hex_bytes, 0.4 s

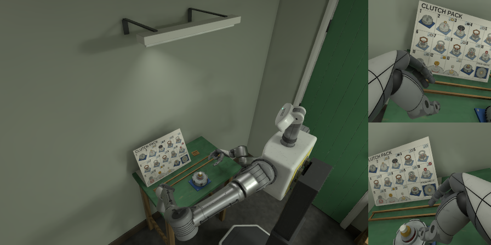R 193 1208 1111, -69 61 -38, -47 1 88, 31, tips 13 18 134, 16 83 136, 7 47 80, -11 44 71. L -112 1241 896, 45 67 59, 80 -1 -60, 36, tips 14 -24 134, 26 -77 135, 7 -77 135, -11 -43 71. Camera 1377, -1 61 80, 100 1 0

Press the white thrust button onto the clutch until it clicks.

79C82360A800800800B2D8008008008008008008008008008008008008007FF800800800800A5D800800800800800800800800800800800800
